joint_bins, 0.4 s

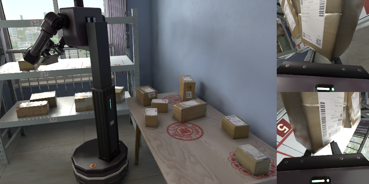R joints 11 17 -23 109 -15 -71 -52, 581 -112 381, 68 8 -73, 73 10 68, 40. L joints 31 25 -51 106 -25 -84 -5, 558 63 379, 67 10 -73, -73 -9 -68, 40. Torso joints 927. Base. Camera -1165 1198 704, 49 -81 -34, -86 -51 -3

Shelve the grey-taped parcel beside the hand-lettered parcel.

133 114 142 113 105 140 116 92 142 116 120 112 101 117 171 92 128 128 128 128
